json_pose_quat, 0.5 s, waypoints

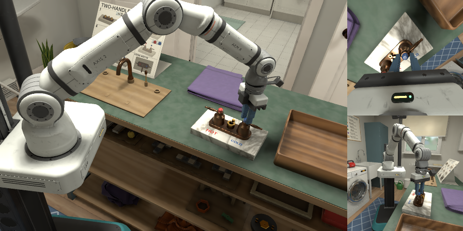R 678 230 112, 0 0 -100, 41 -91 0, 26. Base. Camera 461 -622 753, -5 79 -61, 99 10 6
{"arm": {"position": [0.678, 0.230, 0.112], "rotation": [0.000, -0.977, -0.212, -0.002], "gripper": 0.026}, "base": [0.000, 0.000, 0.000]}

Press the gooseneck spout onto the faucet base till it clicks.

{"arm": {"position": [0.642, 0.253, 0.148], "rotation": [0.002, -0.971, -0.240, -0.007]}}
